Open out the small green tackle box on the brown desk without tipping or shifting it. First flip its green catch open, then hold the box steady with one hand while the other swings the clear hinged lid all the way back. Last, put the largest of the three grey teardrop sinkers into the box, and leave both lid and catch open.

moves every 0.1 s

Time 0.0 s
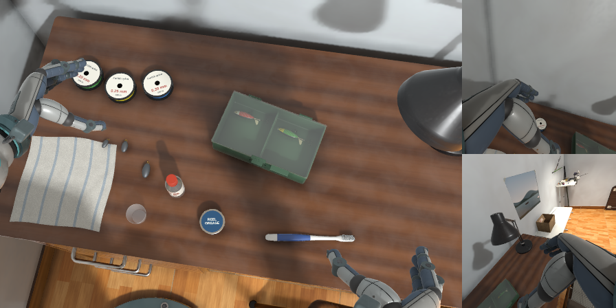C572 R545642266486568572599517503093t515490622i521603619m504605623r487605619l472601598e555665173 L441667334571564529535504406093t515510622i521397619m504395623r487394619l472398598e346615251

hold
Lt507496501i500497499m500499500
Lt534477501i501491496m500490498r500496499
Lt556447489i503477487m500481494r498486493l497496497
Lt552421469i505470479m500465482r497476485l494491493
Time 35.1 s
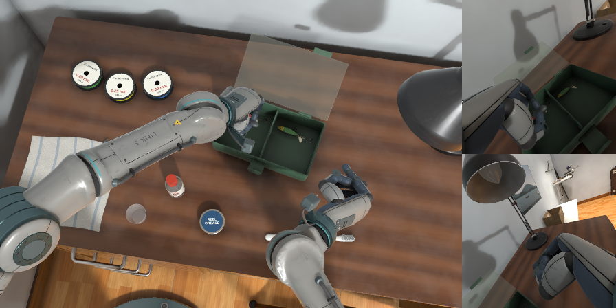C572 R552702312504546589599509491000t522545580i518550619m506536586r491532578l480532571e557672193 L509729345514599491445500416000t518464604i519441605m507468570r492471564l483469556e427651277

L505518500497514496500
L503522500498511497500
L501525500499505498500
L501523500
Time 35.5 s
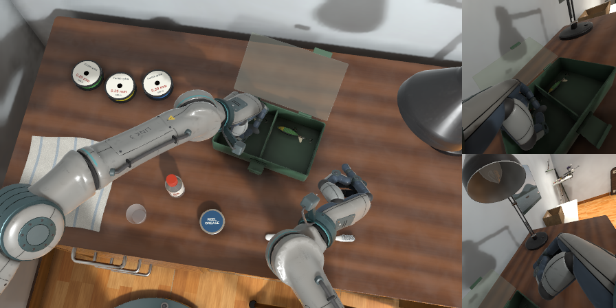C572 R552702312504546589599509491000t522545580i518550619m506536586r491532578l480532571e557672193 L510739345516598486435500424000t518464604i519441605m507468570r492471564l483469556e424663281

L501519500
L500513500
hold
hold
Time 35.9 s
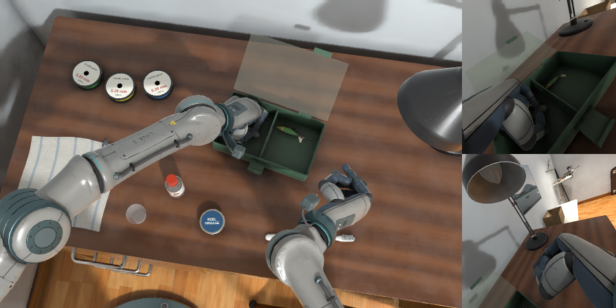C572 R552702312504546589599509491000t522545580i518550619m506536586r491532578l480532571e557672193 L510743345516598486435500424000t518464604i519441605m507468570r492471564l483469556e425668280

L500502500
hold
L500503500
L500500500
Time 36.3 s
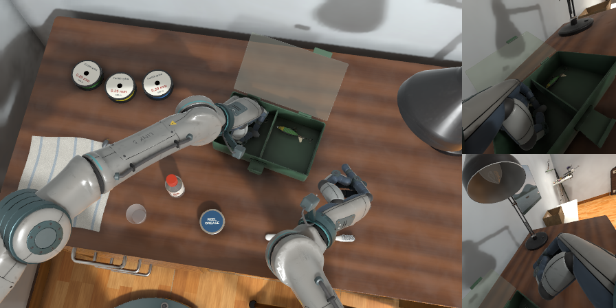C572 R552702312504546589599509491000t522545580i518550619m506536586r491532578l480532571e557672193 L511743345516598487436500424000t518464604i519441605m507468570r492471564l483469556e425668280

L500500500
hold
hold
hold
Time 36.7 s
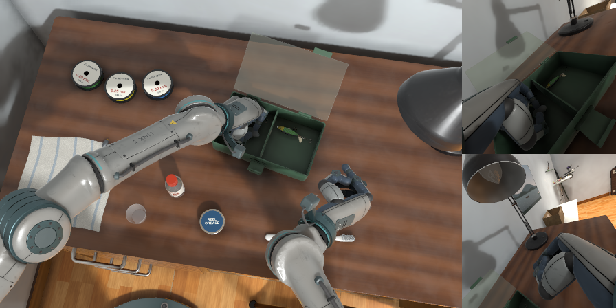C572 R552702312504546589599509491000t522545580i518550619m506536586r491532578l480532571e557672193 L510743345516598486435500424000t518464604i519441605m507468570r492471564l483469556e425668280

hold
L500500500t500497498i501503498
Lt500499500i500499500r500501500
Lt500503501i500498501r500499500
Lt500505501i499496501r500499500
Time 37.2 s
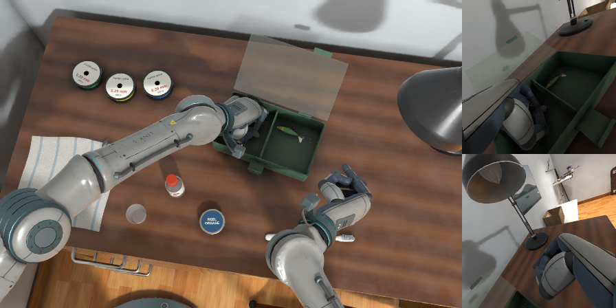C572 R552702312504546589599509491000t522545580i518550619m506536586r491532578l480532571e557672193 L510743345516598486435500424000t518465605i519440605m507468570r492471565l483469556e425668280

L500500500t500507501i499493501m500500504r500500503l500500502
Lt500504500i499495500m500498510r500501506l500500508
Lt500501499m500499511r499500505l500500506
L500499500m500498510r499499504l500499509
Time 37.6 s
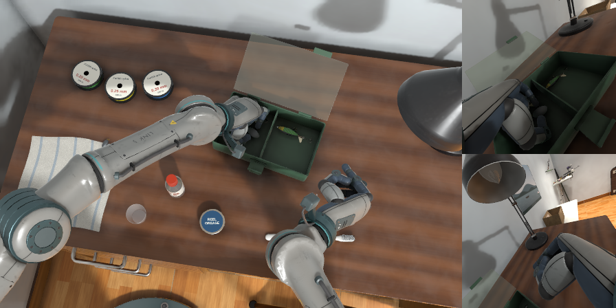C572 R552702312504546589599509491000t522545580i518550619m506536586r491532578l480532571e557672193 L510743345516598486435500424005t518471605i518434606m507467578r492471570l483469562e425668280

L500493500m500498507r499499503l500500504
L500487500m500497505r500499503l500500503
L500483500m500499503r500499503l500499502
L500480500m500499502r500499503l500499502
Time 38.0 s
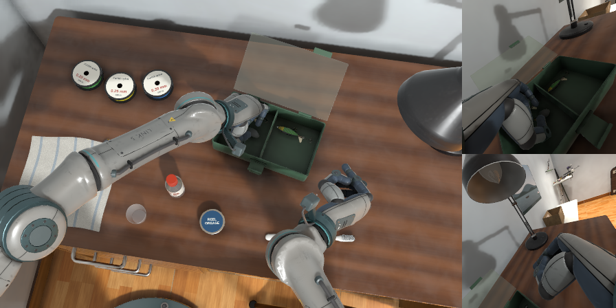C572 R552702312504546589599509491000t522545580i518550619m506536586r491532578l480532571e557672193 L511738345516598487435500424006t518470604i518434605m507464585r492470574l482469566e424664281

L499473500r500499503l500499502
L498467499500500499500l500499502
L492465494500496495500r500500502l500499504
L486467487499491491500
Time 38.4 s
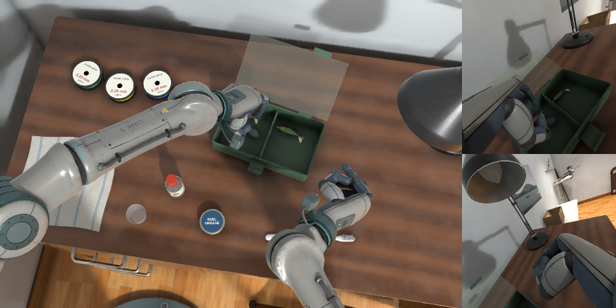C572 R552702312504546589599509491000t522545580i518550619m506536586r491532578l480532571e557672193 L509725344520597487437502422006t518470604i518434605m507464586r492469577l482468568e420651281

L481472484498489488500l500500502
L479477483497489487500l500500501
L480481482497489488500
L481481482498489488500
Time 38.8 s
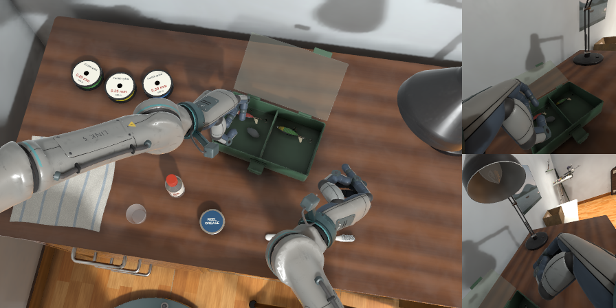C572 R552702312504546589599509491000t522545580i518550619m506536586r491532578l480532571e557672193 L502713337540591490453511413006t518470604i518434605m507464586r492469579l482468570e412630275

L482482483498490489500
L484484485498491490500
L487488489498493492500
L490491492498495494500
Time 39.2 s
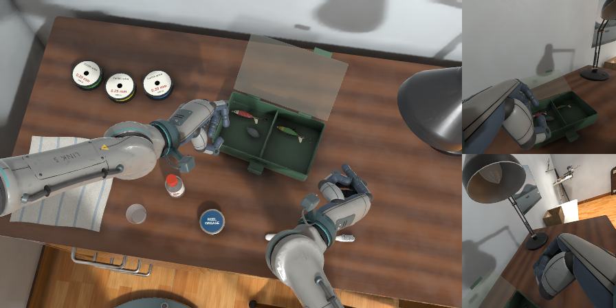C572 R552702312504546589599509491000t522545580i518550619m506536586r491532578l480532571e557672193 L495706331555583494467515407006t518470604i518434605m507464586r492469579l482468570e407619268

L495495496499497497500
hold
hold
hold
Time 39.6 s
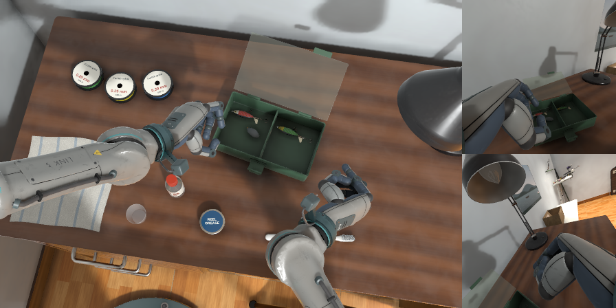C572 R552702312504546589599509491000t522545580i518550619m506536586r491532578l480532571e557672193 L494704330557582495470515406006t518470604i518434605m507464586r492469579l482468570e406617267

hold
hold
hold
hold
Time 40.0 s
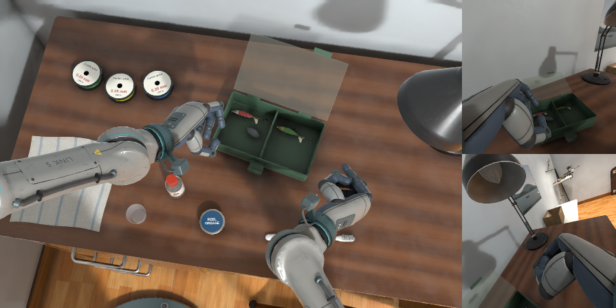C572 R552702312504546589599509491000t522545580i518550619m506536586r491532578l480532571e557672193 L494705330557582495470515406006t518470604i518434605m507464586r492469579l482468570e406617267

hold
hold
hold
hold
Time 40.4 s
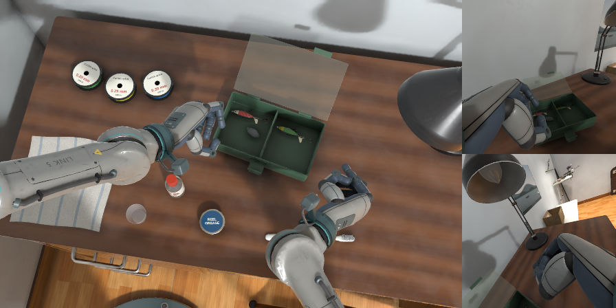C572 R552702312504546589599509491000t522545580i518550619m506536586r491532578l480532571e557672193 L494705330557582495470515406006t518470604i518434605m507464586r492469579l482468570e406617267

done
